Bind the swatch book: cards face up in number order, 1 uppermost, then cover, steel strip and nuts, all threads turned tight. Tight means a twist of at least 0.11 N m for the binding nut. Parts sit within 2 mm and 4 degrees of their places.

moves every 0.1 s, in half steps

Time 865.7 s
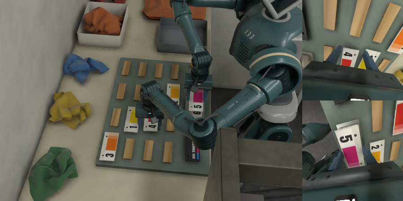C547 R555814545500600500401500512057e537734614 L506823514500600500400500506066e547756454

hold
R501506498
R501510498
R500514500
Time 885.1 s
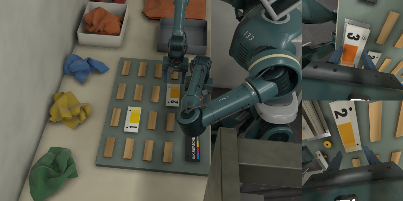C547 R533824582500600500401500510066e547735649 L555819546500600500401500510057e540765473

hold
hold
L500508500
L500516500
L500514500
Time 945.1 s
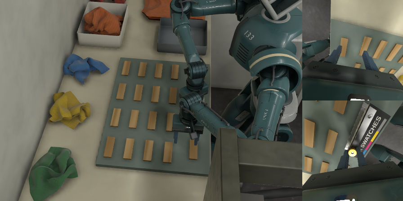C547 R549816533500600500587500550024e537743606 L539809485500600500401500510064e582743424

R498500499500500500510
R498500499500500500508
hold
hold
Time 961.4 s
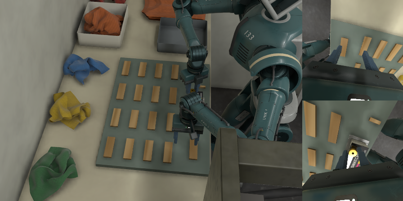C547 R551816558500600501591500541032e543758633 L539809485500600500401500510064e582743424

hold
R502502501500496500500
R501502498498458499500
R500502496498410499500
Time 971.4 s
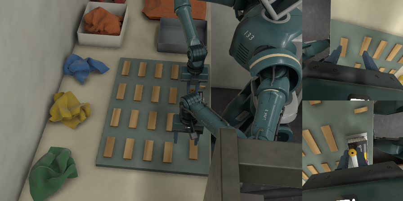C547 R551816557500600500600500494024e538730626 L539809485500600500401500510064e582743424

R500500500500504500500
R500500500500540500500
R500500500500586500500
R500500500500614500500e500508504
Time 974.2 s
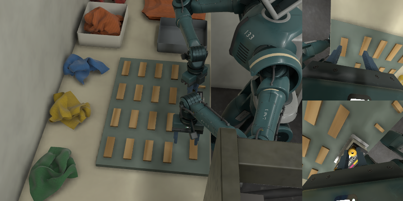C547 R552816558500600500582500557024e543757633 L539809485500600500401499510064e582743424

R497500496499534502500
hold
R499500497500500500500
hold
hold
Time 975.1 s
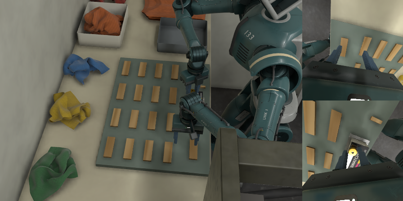C547 R551816557499600500590501544032e543759633 L539809485500600500401500510064e581743424

R500500500500496500500
R500500500500460500500
R500500500501414498500
R500500500501388498500
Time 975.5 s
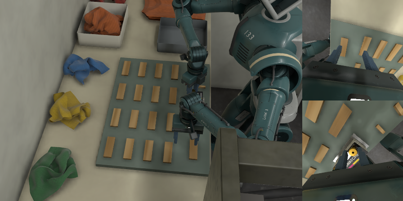C547 R551816557500600500565500576032e543757632 L539809485500600500401500510064e581743424

R500500500498380499500e490466497
R500500500498380499500
R500500500500380500500
R500500500500380500500
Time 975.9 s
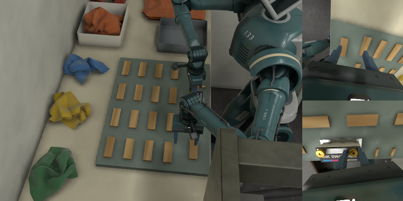C547 R551817557500600500482500598032e541750631 L539809485500600500401500510064e582743424

R500500500498380499500
R500498500498380499500
R499500502501380498500
R500500500500380500500e495474493
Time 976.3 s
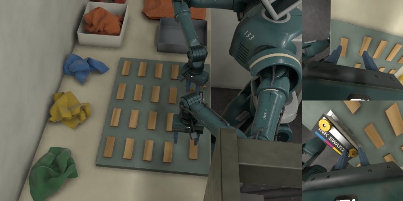C547 R551816557500600500412500548032e540746631 L539809485500600500401500510064e582743424

R500500500500380500500
R500498500498380499500
R500500500499380497500
R500500500500380500500e496476494
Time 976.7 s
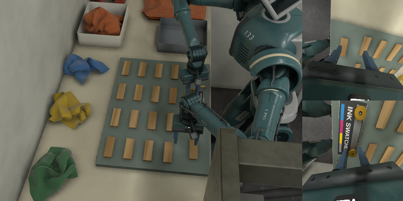C547 R551816557500600500407500463032e539741630 L539809485500600500401500510064e582743424

R500500500500380500500
R500500500498378499500
R499500502498380499500
R499500502500380500500
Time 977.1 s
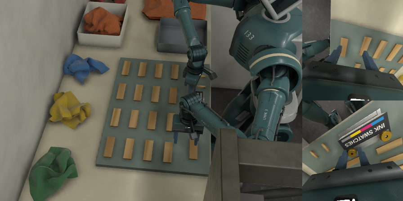C547 R551816557500600499470499405032e539737628 L539809485500600500401500510064e582743424

R500500500500380500500
R500500500500380500500e498478490
R500500500500380500500
R500500500501380498500
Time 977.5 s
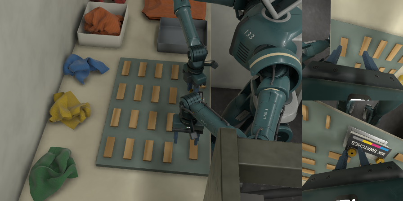C547 R551816557499600500555500417032e538733627 L539809485500600500401500510064e581743424

R500500500501378498500
R500500500498380499500
R500500500498384499487
R500500500500418500500
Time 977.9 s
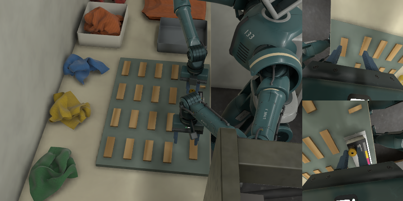C547 R551816557500600500599500486025e538731626 L539809485500600500401500510064e581743424

hold
R500500500500494500500
R500500500500502500500
R500500500500540500500
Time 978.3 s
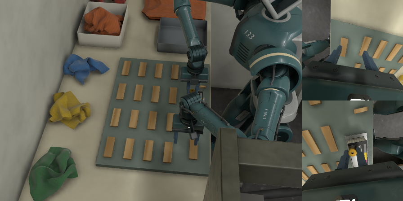C547 R551816557500600500599500490024e538730625 L539809485500600500401500510064e581743424

R500500500500588500500
R500500500502614501500e500510504
R501500498502618501500
R501500498502618501500
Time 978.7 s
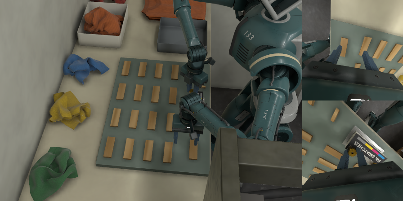C547 R551816557500600500561500420024e538733626 L539809485500600500401500510064e582743424

R501500498499620502500
R501500498499622502500e501512507
R501500498500618500500
R500500496500594500500
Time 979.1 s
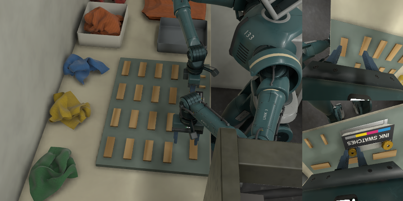C547 R551816558500600500479500402024e538736628 L539809485500600500401500510064e582743424

R500500496500562500500
R500500496500544500500
R502500496500540500500
R502500496499540502500
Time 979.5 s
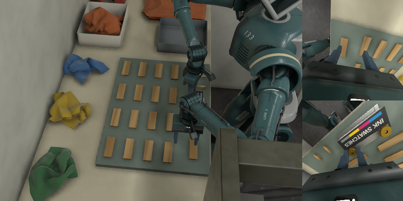C547 R551816558500600500447500415024e539737628 L539809485500600500401500510064e582743424

R500502496499542502500
R500500496500566500500
R501500494498596499500e501510503
R501500494499614502500
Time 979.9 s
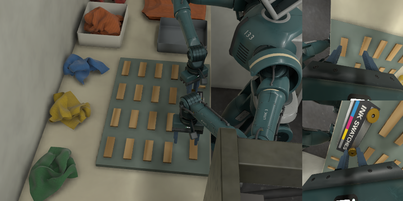C547 R551816558500600501410500457024e539739629 L539809485500600500401500510064e582743424

R501500494499620502500
R501500494497620501500
R499502493497620501500
R499502493499620502500
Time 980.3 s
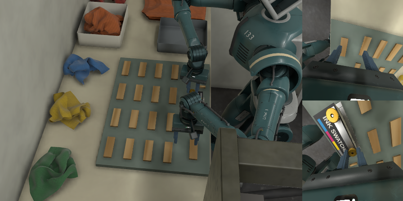C547 R552817558500600501410500543024e539744630 L539809485500600500401500510064e582743424

R499500493499620502500
R498500495499620502500
R498500495499620502500e504520504
R498500495499620502500
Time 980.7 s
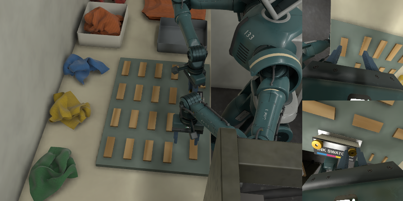C547 R552816558500600501475500597024e540749631 L539809485500600500401500510064e582743424

R498500495499620502500
R498500495499620502500
R498500495499618502500
R497500496499594502500
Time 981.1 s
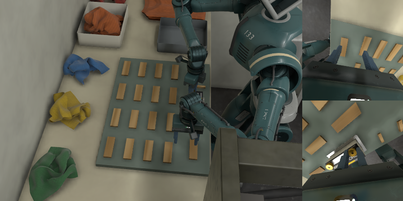C547 R552817558500600500557500582024e542755633 L539809485500600500401500510064e582743424

R497500496499564502500e503510499
R497500496500546500500
R499500497500540500500
R499500497499540502500
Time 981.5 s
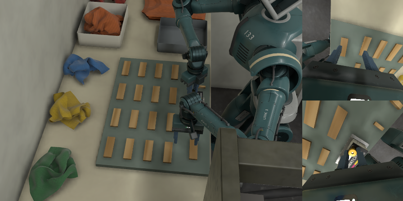C547 R551817558500600500582500557024e543757633 L539809485500600500401500510064e582743424

R499500497499538502500
R499500497500526500500
hold
hold
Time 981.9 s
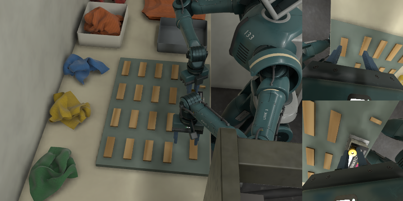C547 R551817558500600500590500544024e543759633 L539809485500600500401500510064e582743424

R499500497500500500510
R499500497500500500508
hold
R501500498500498500500
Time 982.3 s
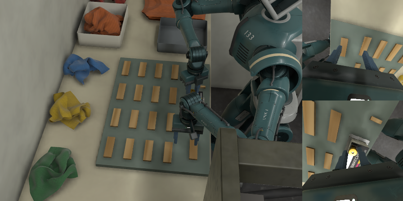C547 R551817557500600500590500544032e543759633 L539809485500600500401500510064e582743424

R500500500500496500500
R500500500500460500500
R500500500500414500500
R500500500500386500500
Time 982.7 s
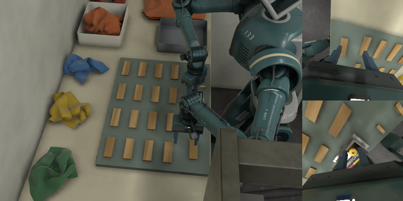C547 R551817557500600500565500576032e543757632 L539809485500600500401500510064e582743424

R500500500500380500500e490468497
R500500500498380499500
R500500500498380499500
R499500502500380500500
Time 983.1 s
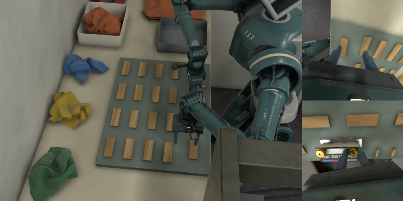C547 R551817557500600499482500598032e541751632 L539809485500600500401500510064e582743424

R500500500500380500500
R500498500500380500500e493468492
R500500500501380498500
R500500500501380498500
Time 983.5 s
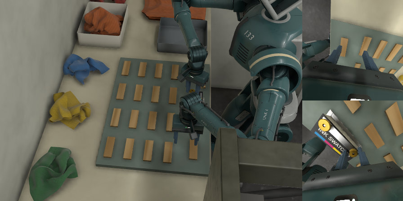C547 R551817557500600500412500548032e540745630 L539809485500600500401500510064e581743424

R500500500498380499500
R500500500498380499500
R499500502498380499500
R500500500500378500500e496476494
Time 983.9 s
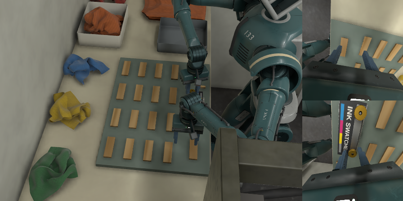C547 R551817557500600500407500463032e539741630 L539809485500600500401500510064e582743424

R500500500500380500500
R500498500500380500500
R500500500501380498500
R500500500499380497500
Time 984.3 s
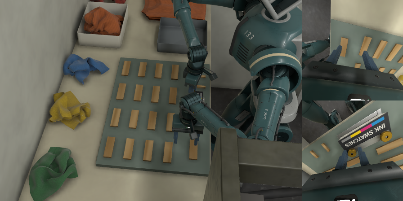C547 R551817557500600500471500404032e538737628 L539809485500600500401500510064e581743424

R500500500498380499500e499480497
R499500502498380499500
R500500500500380500500
R500500500500380500500
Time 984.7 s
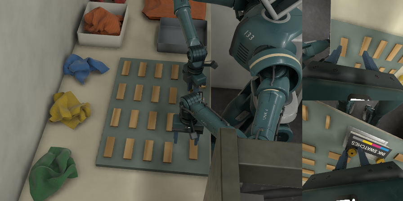C547 R551817557500600500555500417032e538733627 L539809485500600500401500510064e582743424

R500500500500378500500
R500500500500378500500
R498498499500382500484e499480493
R500498500500420500500
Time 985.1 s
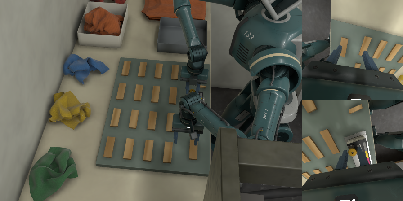C547 R551816557499600500599501487026e538730625 L539809485500600500401500510064e582743424

R500500500501466498500
hold
R500502500500504500500
R500502500500540500500
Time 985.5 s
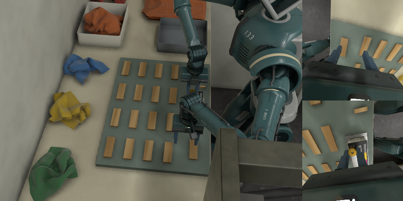C547 R551816557499600500599501490024e538730625 L539809485500600500401500510064e582743424

R500502500500586500504
R500502500500614500500
R500502500500620500500
R503502499500620500500e500512509
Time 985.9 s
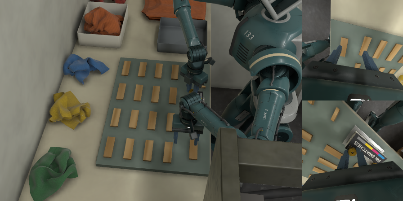C547 R551816557500600500561500421024e538732626 L539809485500600500401500510064e581743424

R503502499500620500500
R503502499500620500500
R502502496500620500500
R502502496500620500500
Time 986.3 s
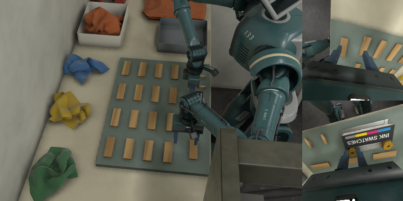C547 R551816558500600500478500402024e538736628 L539809485500600500401500510064e582743424

R502502496500620500500
R503502495499620502500e501514503
R501502494499620502500
R501502494500620500500
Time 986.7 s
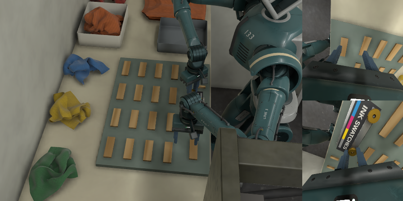C547 R551817558500600501411500455024e539739629 L539809485500600500401500510064e581743424

R501502494499618502500
R499502493499618502500
R499502493497620501500
R499502493497620501500e504522506
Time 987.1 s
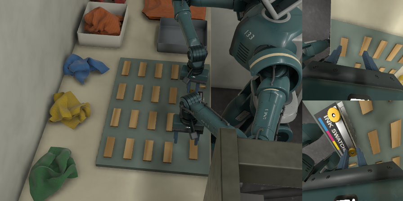C547 R551817558500600501408500539024e539744630 L539809485500600500401500510064e582743424

R498502495499620502500
R498502495499620502500
R498502495499620502500
R498502495499620502500
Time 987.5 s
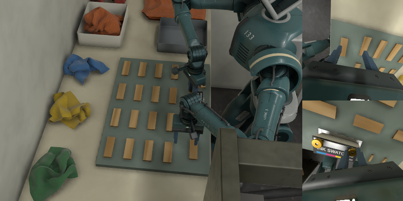C547 R552817558501600500472500596024e540749631 L539809485500600500401500510064e582743424

R498502495499620502500e505522503
R498502495501620503500
R498502495501618503500
R498502495499590502500
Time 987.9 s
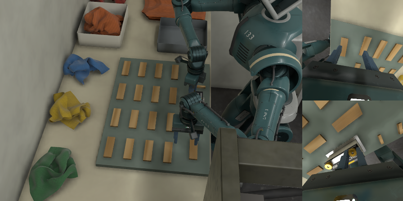C547 R552817558500600500553500585024e542754632 L539809485500600500401500510064e582743424

R498502495499554502500
R498502495499526502500
R498502495498512499500
R498502495498506499500
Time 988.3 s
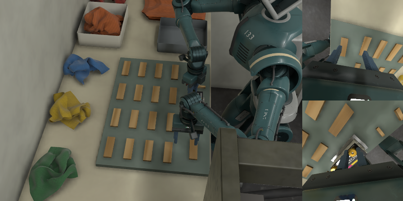C547 R551817558500600501568499574024e542756632 L539809485500600500401500510064e582743424

hold
hold
R498502495499516502500
R498502495499530502500
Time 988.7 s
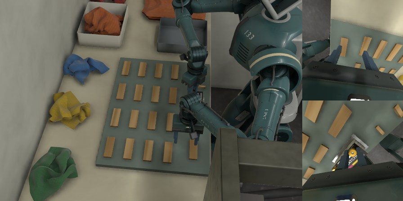C547 R551817558500600501573500568024e542756632 L539809485500600500401500510064e581743424

R498502495497526501500
R498502495498514499500
hold
hold
R500500500500500500500
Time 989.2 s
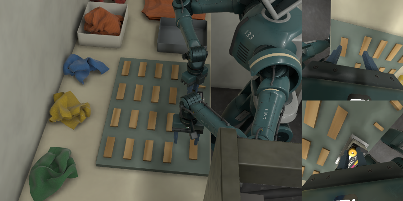C547 R551817558500600501579500561024e543757633 L539809485500600500401500510064e581743424

hold
hold
hold
R498500499500500500513
hold
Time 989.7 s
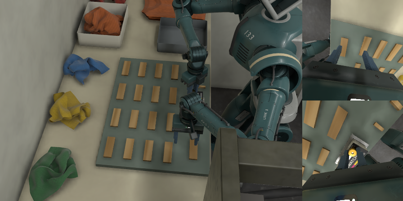C547 R551817558500600501579500561027e543757633 L539809485500600500401500510064e582743424

hold
hold
hold
R502488501500502500500
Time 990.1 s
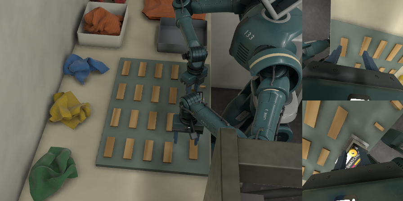C547 R551817558500600501579500561037e543757633 L539809485500600500401500510064e582743424

R501472503
R503458526
R505448554
R507444571
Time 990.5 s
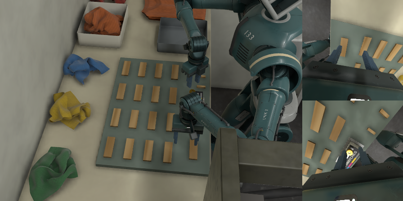C547 R552807565500600500580500560037e544753638 L539809485500600500401500510064e582743424

R508448573498500499500
R508462560
R505474540
R503486521
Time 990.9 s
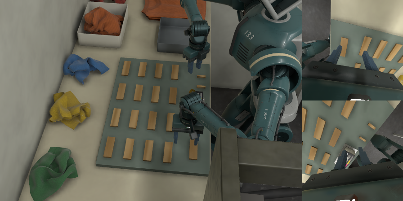C547 R553799577500600499580500560037e549747652 L539809485500600500401500510064e582743424

hold
hold
hold
hold
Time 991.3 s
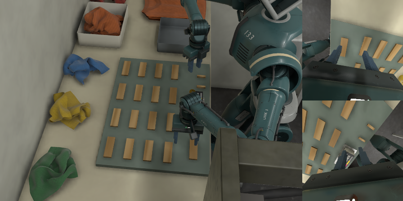C547 R553799577500600500580500561037e550747653 L539809485500600500401500510064e582743424

hold
hold
hold
hold
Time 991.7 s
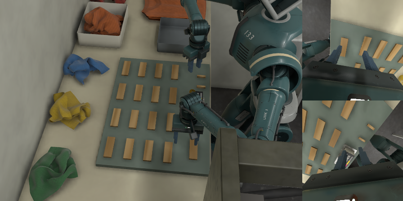C547 R553799577500600500580500560037e550747653 L539809485500600500401500510064e582743424

done
